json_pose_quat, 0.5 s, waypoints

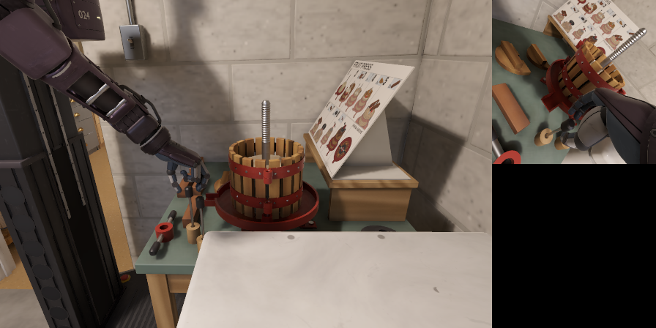R 362 -183 143, 0 -1 -100, 96 29 0, 31, tips 12 18 104, 20 61 106, 5 61 105, -8 34 56, -18 33 50. Base. Camera 523 -737 423, -5 92 -38, 100 4 -3
{"arm": {"position": [0.362, -0.183, 0.143], "rotation": [0.002, 0.597, 0.802, -0.003], "gripper": 0.031, "thumb": [0.012, 0.018, 0.104], "index": [0.020, 0.061, 0.106], "middle": [0.005, 0.061, 0.105], "ring": [-0.008, 0.034, 0.056], "little": [-0.018, 0.033, 0.050]}, "base": [0.000, 0.000, 0.000]}

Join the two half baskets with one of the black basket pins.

{"arm": {"position": [0.361, -0.183, 0.139], "gripper": 0.020, "thumb": [0.012, 0.023, 0.104], "index": [0.020, 0.055, 0.106], "middle": [0.005, 0.056, 0.105], "little": [-0.018, 0.033, 0.051]}}
